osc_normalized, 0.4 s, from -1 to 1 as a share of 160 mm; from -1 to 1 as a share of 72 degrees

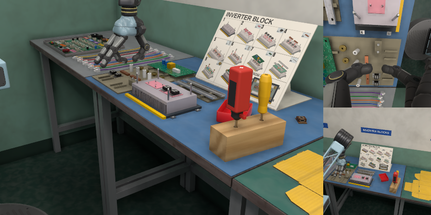R 643 -46 89, -3 1 -100, -99 10 3, 22, tips 0 -23 158, 30 124 157, 0 21 160, -30 123 159. Base. Camera -87 -1140 457, 58 71 -40, 78 -63 0

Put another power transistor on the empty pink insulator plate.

[0.036, 0.513, -0.164, -0.008, 0.005, 0.000, 0.72, 0.000, 0.000, 0.000, 0.000, 0.000, 0.000, 0.000, 0.000, 0.000, 0.000, 0.000, 0.000, 0.000, 0.000, 0.000]
